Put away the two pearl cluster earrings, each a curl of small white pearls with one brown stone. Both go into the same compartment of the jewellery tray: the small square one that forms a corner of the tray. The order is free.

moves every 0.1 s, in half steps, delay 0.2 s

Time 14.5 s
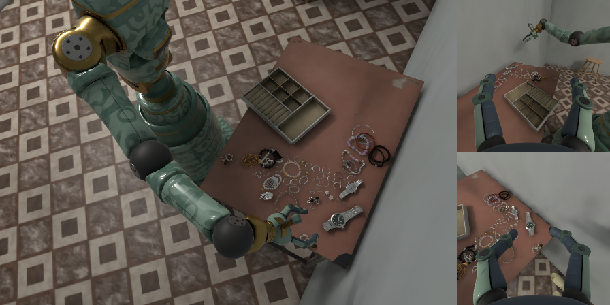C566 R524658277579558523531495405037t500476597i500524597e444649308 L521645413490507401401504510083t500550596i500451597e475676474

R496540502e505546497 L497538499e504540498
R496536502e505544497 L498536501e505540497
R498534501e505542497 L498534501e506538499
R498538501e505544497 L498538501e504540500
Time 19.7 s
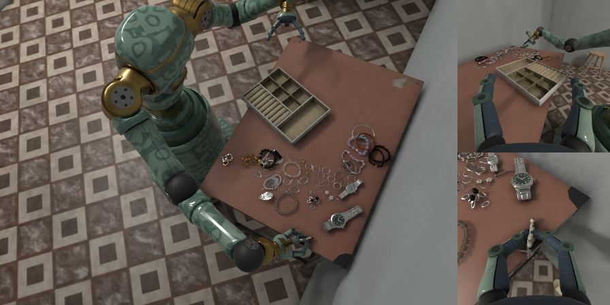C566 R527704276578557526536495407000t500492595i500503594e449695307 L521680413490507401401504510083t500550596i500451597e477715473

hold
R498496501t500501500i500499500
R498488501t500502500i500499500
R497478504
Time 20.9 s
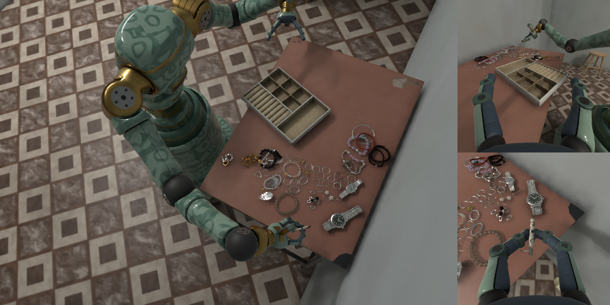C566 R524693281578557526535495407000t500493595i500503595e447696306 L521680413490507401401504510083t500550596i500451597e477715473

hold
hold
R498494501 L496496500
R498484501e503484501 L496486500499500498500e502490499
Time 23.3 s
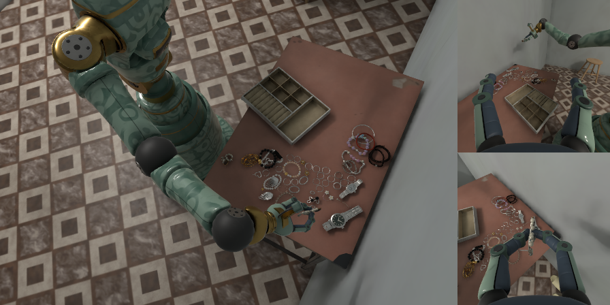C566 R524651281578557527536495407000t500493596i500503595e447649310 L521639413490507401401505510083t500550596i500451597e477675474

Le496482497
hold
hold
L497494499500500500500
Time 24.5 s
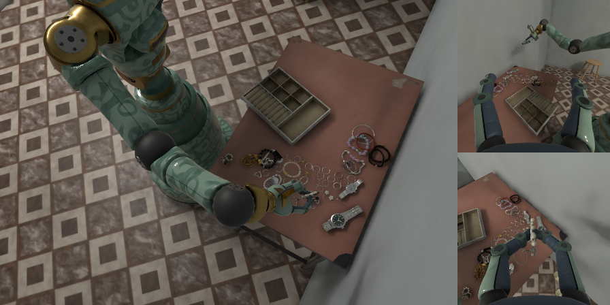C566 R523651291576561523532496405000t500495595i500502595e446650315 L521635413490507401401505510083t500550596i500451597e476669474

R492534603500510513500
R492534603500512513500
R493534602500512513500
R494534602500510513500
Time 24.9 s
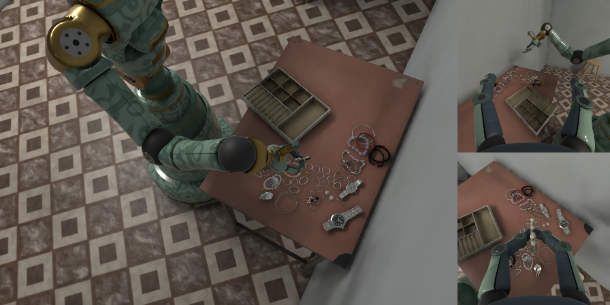C566 R522659313571568517525498403000t500495595i500502595e443664323 L521635413490507401401505510083t500550596i500451597e476669474

R494534602500510513500
R492534603498512514500
R491534601498512514500
R493536600500510513500
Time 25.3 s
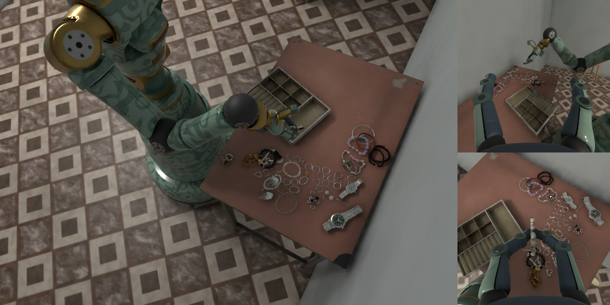C566 R521667335565575511516500401000t500495595i500502595e443672334 L521635413490507401401504510083t500550596i500451597e476669474

R494540599500510513500
R493542598499510512500
R492542598499510512500
R492542598500512513500
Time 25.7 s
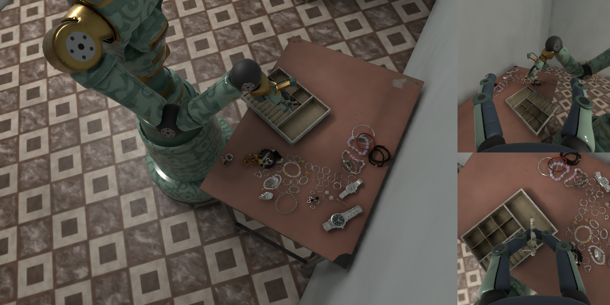C566 R520675357557582505508501400000t500495595i500502595e444676347 L521635413490507401401504510083t500550596i500451597e476669474

R493544598500512513500
R493542596499510512500e509494540
R493538587499508512500e518486518
R493534575499508512500e522482511
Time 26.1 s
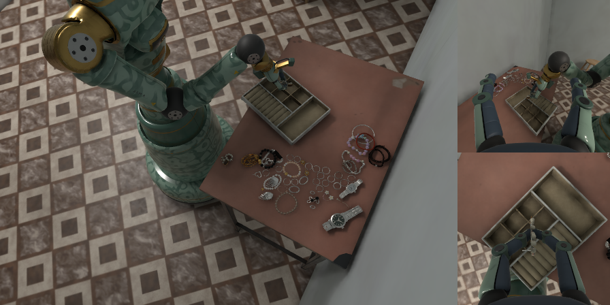C566 R519685379549587501499501400000t500495595i500502595e444678361 L521635413490507401401504510083t500550596i500451597e476669474

R495526556499506507500e519484511
R496514536500504504500e513490509
R496506518e511492504
R497502508e507494496 L497498499
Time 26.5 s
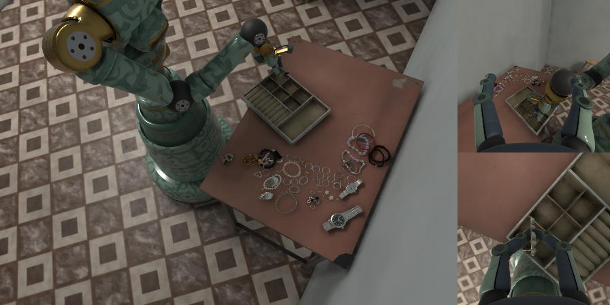C566 R518692393543590497494500400000t500495595i500502595e447675364 L521635413490507401401505510083t500550596i500451597e476669474

Re505496497
R497500499500502500500
hold
hold
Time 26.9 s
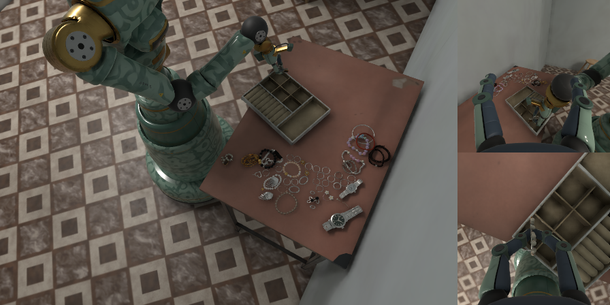C566 R518693395542591497494500400000t500495595i500502595e449674364 L521636413490507401401504510083t500550596i500451597e476669474

hold
hold
R499498498
R498498496
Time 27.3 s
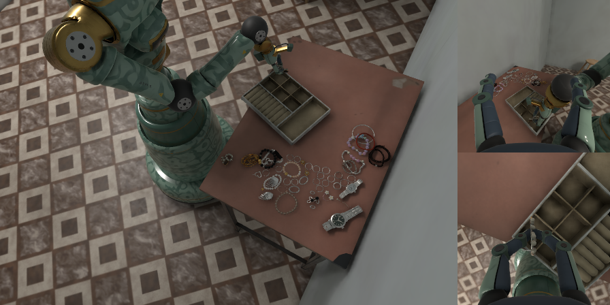C566 R518693395542591497493500400000t500495595i500502595e449674364 L521636413490507401401505510083t500550596i500451597e476669474

hold
hold
R499498498i500484490
hold
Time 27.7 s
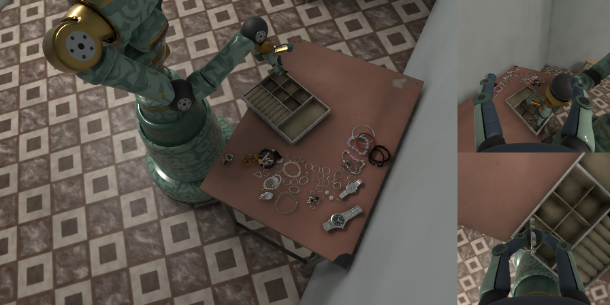C566 R518693395542591497493500400000t500495595i500502595e449674364 L521636413490507401401505510083t500550596i500451597e476669474

R497498499499500498500
R496500500494498496500
R495504498491498496500
R495506498487500493500
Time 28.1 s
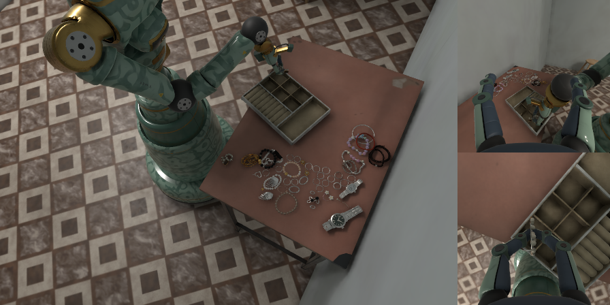C566 R518693395543590496493499400000t500495595i500502595e449674364 L521636413490507401401504510083t500550596i500451597e476669474

R495508498487500491500
R496516500487500491500
R496522500488500495500
R497526499
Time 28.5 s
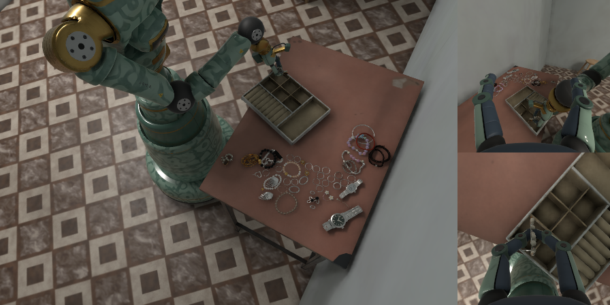C566 R517695394548587488493490401000t500495595i500502595e448675363 L521636413490507401401505510083t500550596i500451597e476669474

R497526499
R497520499
R497510499
R497504499
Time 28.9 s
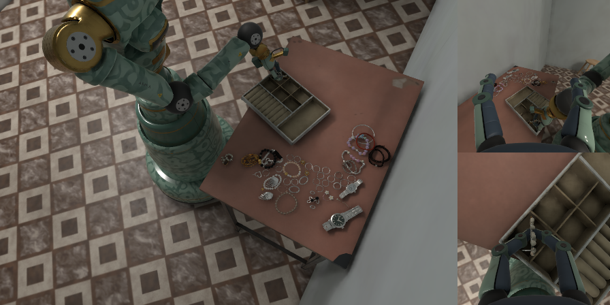C566 R517701394549586485493486401000t500495595i500502595e446676364 L521636413490507401401504510083t500550596i500451597e476669474

hold
hold
Rt500507496i500486491
Rt500503499i500494497
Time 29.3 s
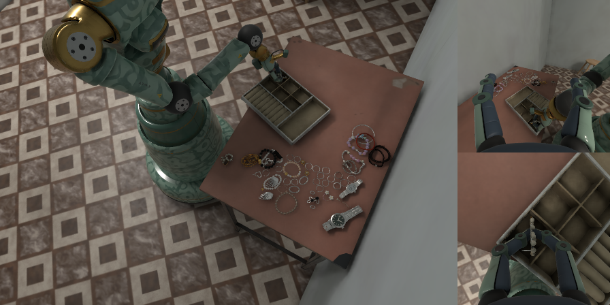C566 R517702394549586485493486401000t500495595i500502595e446676364 L521636413490507401401505510083t500550596i500451597e476669474

Rt500499500i500501500
Rt500498500i500503500
Rt500496500i500504500
hold
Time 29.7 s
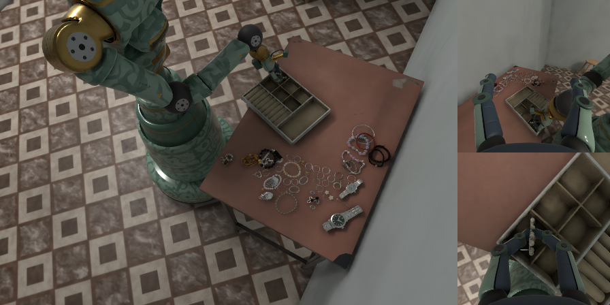C566 R517702394549586485493486401000t500493596i500503595e446676364 L521636413490507401401505510083t500550596i500451597e476669474

Rt500498500i500504500
Rt500499500i500504501
Rt500499500i500504501
R497496499i500504501
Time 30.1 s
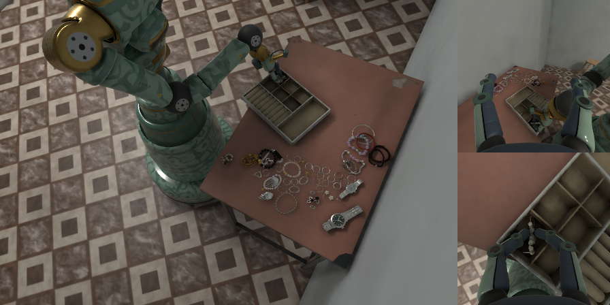C566 R517702394549586485493486401006t500490596i500507595e446676364 L521636413490507401401504510083t500550596i500451597e476669474

R497492499t500499501
R499488498
R497486499
R497482499e508494494
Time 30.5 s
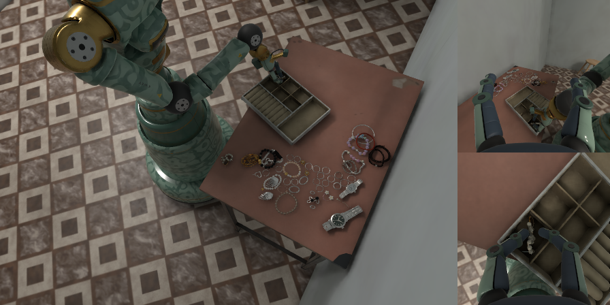C566 R517701394549586485493486401011t500489596i500511596e446676364 L521636413490507401401504510083t500550596i500451597e476669474

R497478499
R496470500
R494464501
R494464501
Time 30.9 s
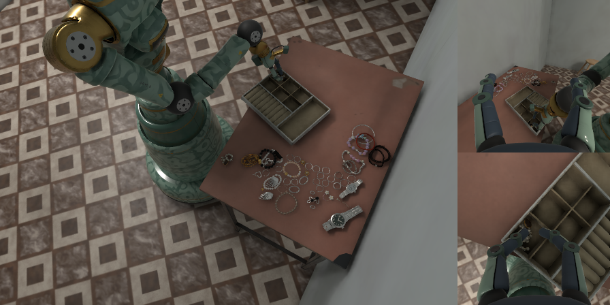C566 R517697394549586485493486401011t500489597i500511596e447676363 L521636413490507401401504510083t500550596i500451597e476669474

R494470501
R496480500
hold
hold
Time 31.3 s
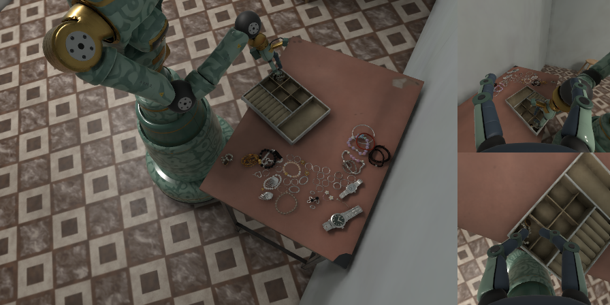C566 R516691394549586485493486401011t500489597i500511596e449674364 L521636413490507401401505510083t500550596i500451597e476669474

hold
R486496480503494496500t500490500i500510501
R472494458505486493500t500489500i500511501
R458492436508480489500e454526422
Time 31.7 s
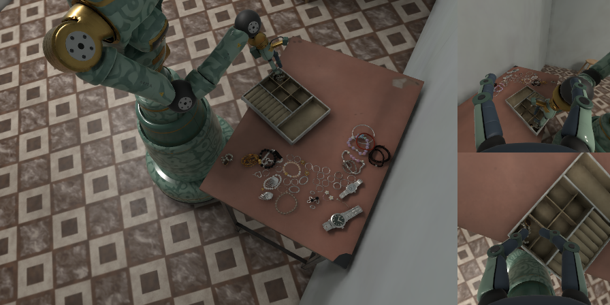C566 R516690394549586485494486401012t500488597i500511596e449674364 L521636413490507401401504510083t500550596i500451597e476669474

R449488421511476486500i500505500e439524406
R443488410512472485500e422520400
R441488406513472486500e413510400
R439492407513470486500e403496401
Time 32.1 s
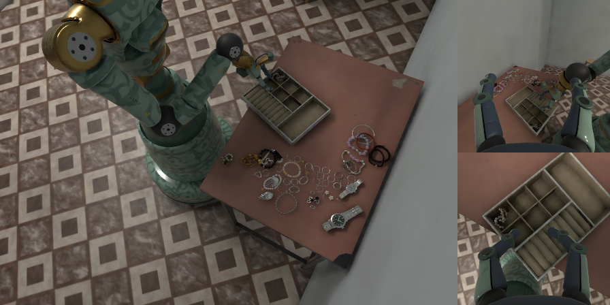C566 R507688379558582499509493401033t500478597i500522597e439680348 L521635413490507401401505510083t500550596i500451597e476669474

R439498407512470485500e392482402
R439508407512470485500e386466408
R442518408512470485500e388450416
R442524408512472485500
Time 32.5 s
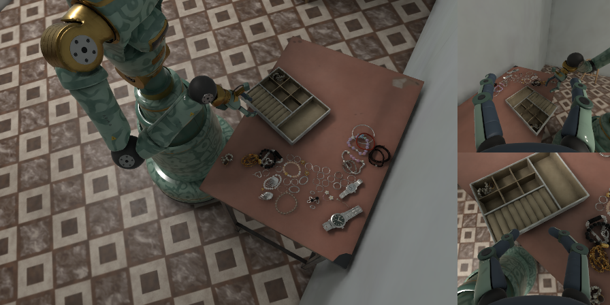C566 R494687360564574521531500405034t500478597i500522597e417679327 L521636413490507401401505510083t500550596i500451597e476669474

R443526410513472486500
R448522416513474486500
R456518426511478486500
R467514447508484489500
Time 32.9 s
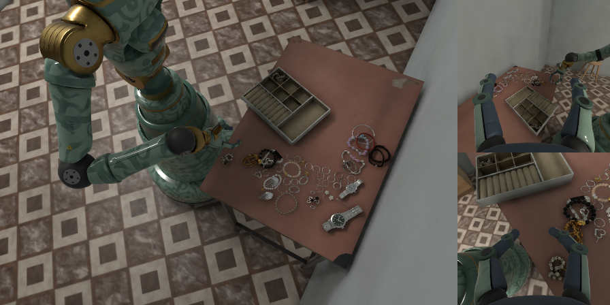C566 R482692340565564541551505414034t500478597i500522597e395666310 L521635413490507401401505510083t500550596i500451597e476669474

R479508468505490493500
R488504486503494496500
R493502495
hold
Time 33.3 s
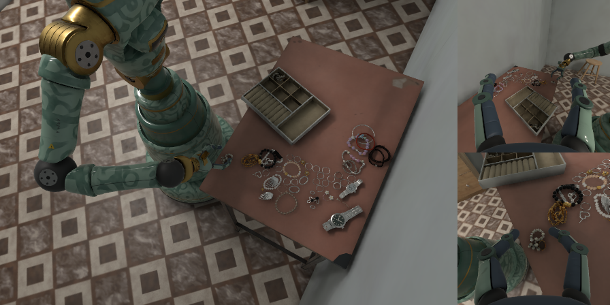C566 R476695330564557551559505420034t500478597i500522597e387658306 L521635413490507401401505510083t500550596i500451597e476669474

R498498501
hold
hold
hold
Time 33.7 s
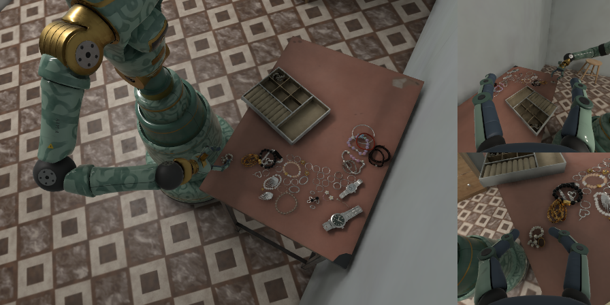C566 R476695330564557551560505420034t500478597i500522597e386658306 L521635413490507401401505510083t500550596i500451597e476669474

hold
hold
R499498503
hold
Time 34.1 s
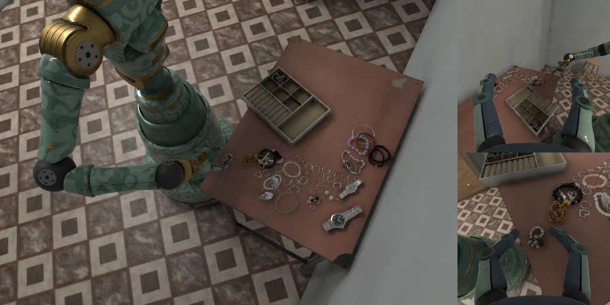C566 R476695330564557551560505420034t500478597i500522597e386658306 L521635413490507401401505510083t500550596i500451597e476669474

hold
hold
R502514504500498500500t500501500i500499500
R504528507
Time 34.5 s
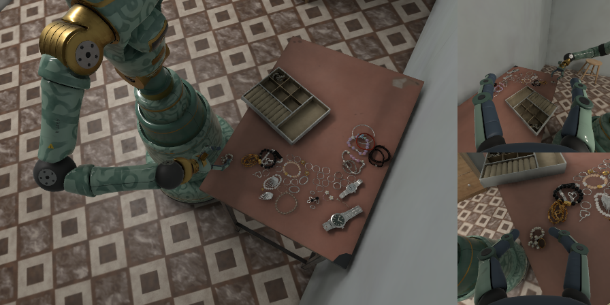C566 R476695330564557551560505420034t500478597i500522597e387658306 L521635413490507401401505510083t500550596i500451597e476669474

R503534505
R500534504
R499526503
R498516501
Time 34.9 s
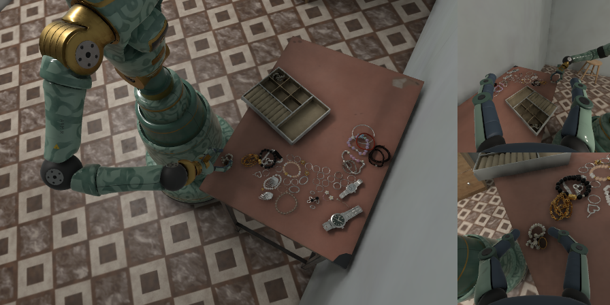C566 R477701331563557552561505421032t500478597i500522597e388661308 L521635413490507401401505510083t500550596i500451597e476669474

hold
R498504501
hold
hold
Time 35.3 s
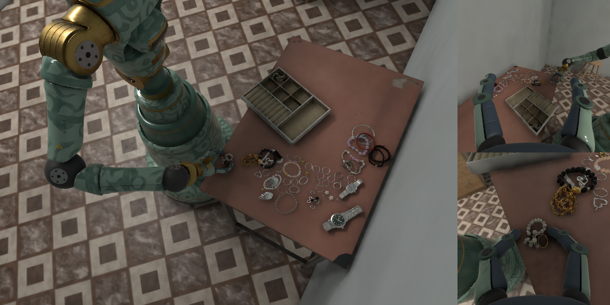C566 R477704331564557552561505421032t500478597i500522597e388663310 L521635413490507401401505510083t500550596i500451597e476669474

R496502502t500506500i500495500
hold
Rt500506500
Rt500506500i500495500
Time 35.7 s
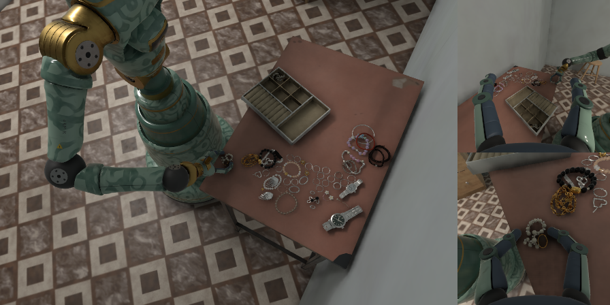C566 R477704331564557552560505420028t500481597i500521597e389663310 L521636413490507401401504510083t500550596i500451597e477669474

Rt500506500i500495500
Rt500506500i500495500
Rt500506500i500499500
Rt500506500
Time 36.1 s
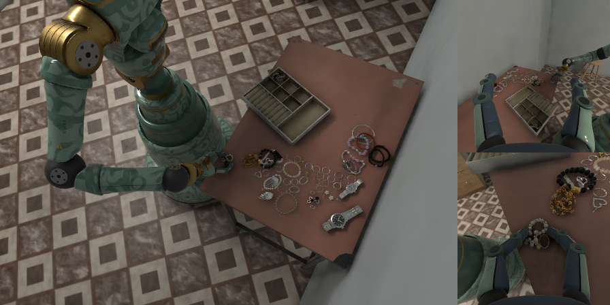C566 R477704331564557552560505420019t500489597i500519597e388663310 L521635413490507401401505510083t500550596i500451597e476669474

Rt500504498i500494498
Rt500507496i500486496
hold
R498500501
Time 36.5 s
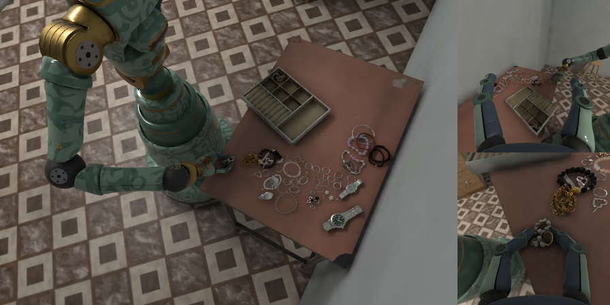C566 R477704331564557552560505421012t500495596i500518596e388663310 L521635413490507401401505510083t500550596i500451597e476669474

Rt500502500i500496500
Rt500501501i500500501
Rt500501500i500499501
Rt500503499i500498500
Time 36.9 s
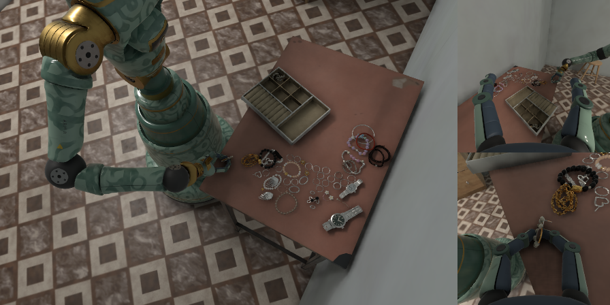C566 R477705331563557552561505421001t500498595i500510595e389663310 L521635413490507401401505510083t500550596i500451597e476669474

R498498501
R498494501i500497499
R498488501
R498480501i500496499
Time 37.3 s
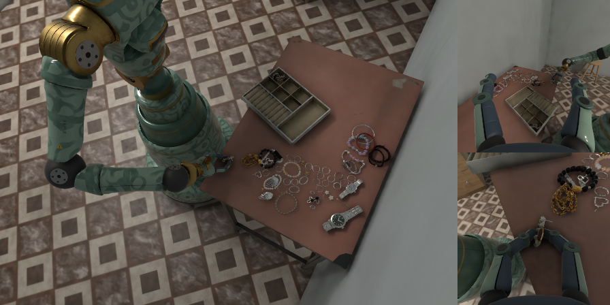C566 R477704331563557552561505421001t500498595i500511596e389663310 L521635413490507401401505510083t500550596i500451597e476669474

R498474501
R498468501
R500466500
R500472500
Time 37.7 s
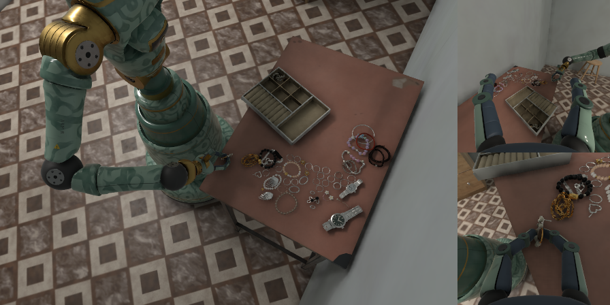C566 R477700331563557552561505421001t500499595i500510596e388661308 L521635413490507401401505510083t500550596i500451597e476669474

R498478501
hold
R498496501
hold
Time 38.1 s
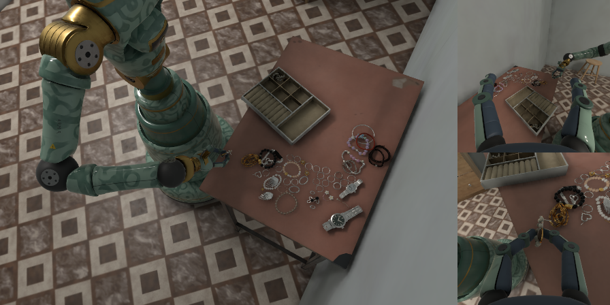C566 R477695331563557552560505421001t500499595i500510596e387658307 L521635413490507401401505510083t500550596i500451597e476669474

hold
R508494516501504502500t500506497i500490496
R518490536502508504500t500510495i500485493
R530486554503514505500i500485492
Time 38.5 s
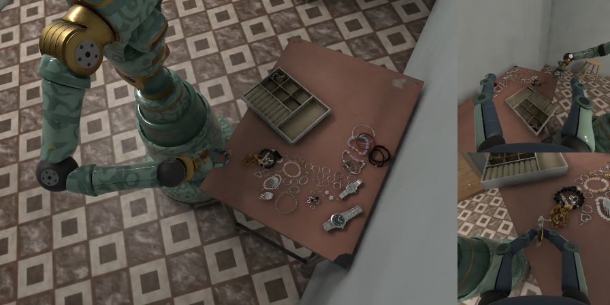C566 R477694331563557552560505420001t500499595i500510596e387658306 L521635413490507401401505510083t500550596i500451597e476669474

R538484566504518507500i500485492
R543482577504520507500i500485493
R547480584505522509500t500509495
R550478585506524508500
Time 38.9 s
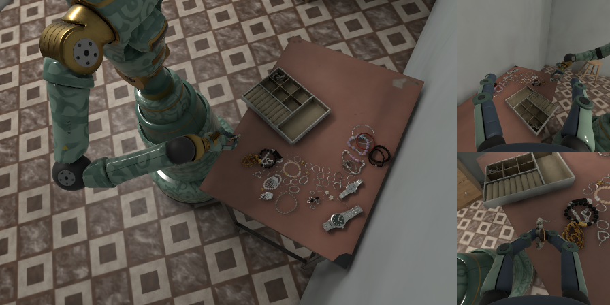C566 R485692344566559546551510415000t500500595i500508595e393663308 L521635413490507401401505510083t500550596i500451597e476669474

R550482585506524508500
R550490585505524509500
R550496585505524509500
R550504585505522509500
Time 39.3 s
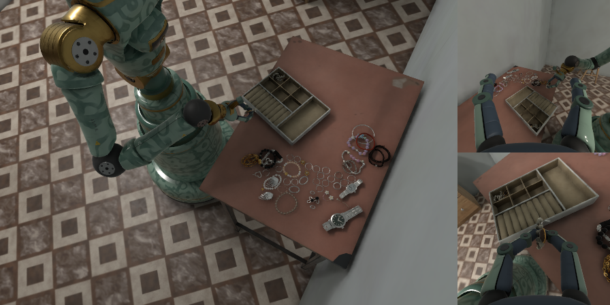C566 R496688362569562537535517408000t500501595i500508595e407677321 L521635413490507401401505510083t500550596i500451597e476669474

R550510585505522509500
R547514584505522509500e561512590
R546514582505522509500e554502585
R541510571504520507500
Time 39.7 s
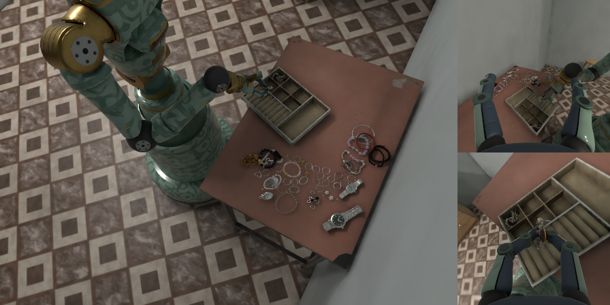C566 R507690381570566527517522404000t500501595i500508595e423685341 L521636413490507401401504510083t500550596i500451597e476669474

R533508560503516505500
R524506542502510504500
R513502525504506503500
R506500512503504501500
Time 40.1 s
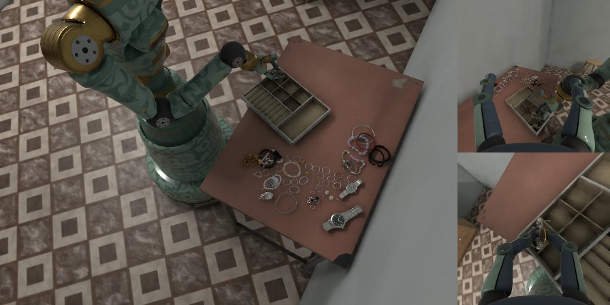C566 R516693395570569520503525403000t500501595i500508595e433684358 L521636413490507401401504510083t500550596i500451597e476669474

hold
R498500501
hold
hold
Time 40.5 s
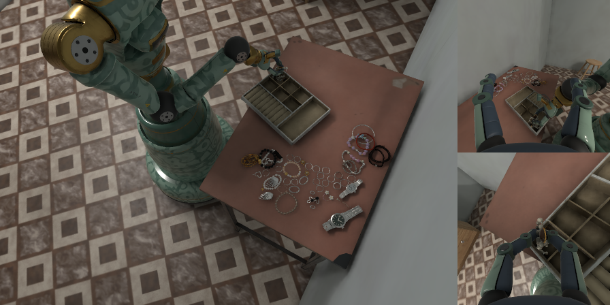C566 R518693398570569519500526403000t500501595i500508595e435683362 L521636413490507401401505510083t500550596i500451597e476669474

hold
hold
hold
R496498497
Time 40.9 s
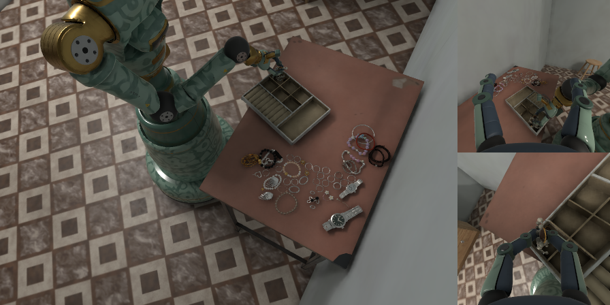C566 R518693398570569519500526403000t500501595i500508595e434683362 L521636413490507401401505510083t500550596i500451597e476669474

hold
hold
hold
R497498499499504498500
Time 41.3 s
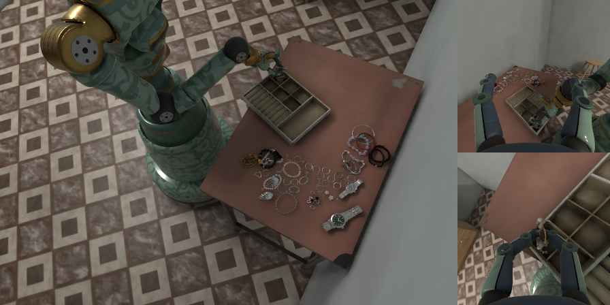C566 R517693398570569519500526403000t500501595i500508595e434683362 L521636413490507401401504510083t500550596i500451597e476669474

R498500501499510494500
R498502501499512489500
R498502501498514487500
R496502502498516487500
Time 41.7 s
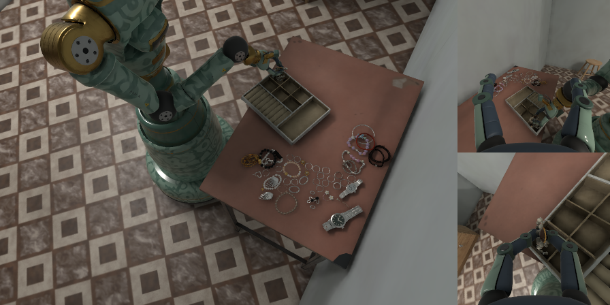C566 R518693398573567515497526403000t500501595i500508595e434684363 L521636413490507401401505510083t500550596i500451597e476669474

R496502502497516486500e488504513
R496504502498516487500
R498506501496516488500e496502505
R498514501498510492500
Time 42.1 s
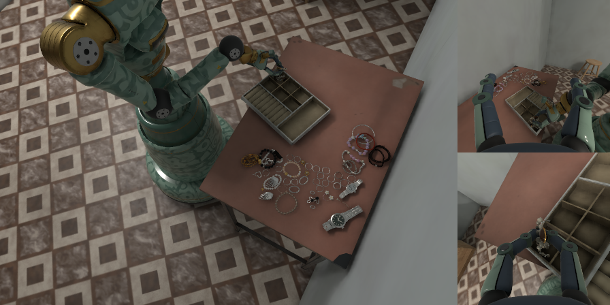C566 R518694398580560505488524404000t500501595i500508595e430685366 L521635413490507401401505510083t500550596i500451597e476669474

R497522499499506494500e499500494
R496520500e501500493
R497514499
hold
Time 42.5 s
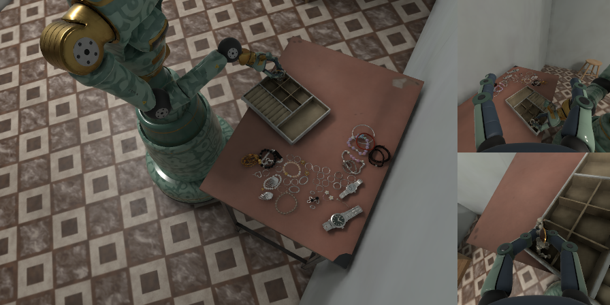C566 R518698398583555499482524405000t500501595i500508595e429686366 L521635413490507401401505510083t500550596i500451597e476669474

hold
hold
Rt500504498i500492497
Rt500501500i500499500
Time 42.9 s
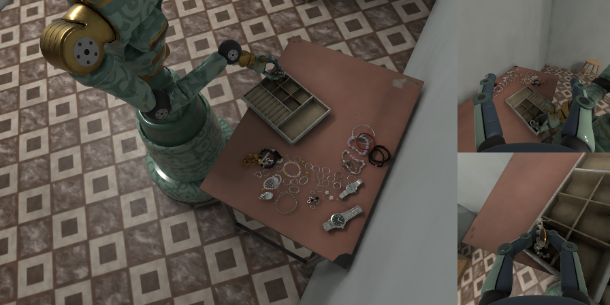C566 R518699398583555499482524405000t500501595i500508595e429686365 L521636413490507401401504510083t500550596i500451597e476669474

Rt500498500i500502500
Rt500496500i500503500
R497500499
hold
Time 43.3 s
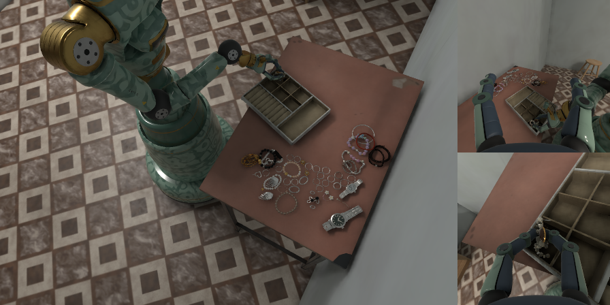C566 R518699398583555499482524405001t500499595i500510596e429686365 L521636413490507401401505510083t500550596i500451597e476669474

Rt500494500
Rt500493501i500499501
Rt500494501
hold
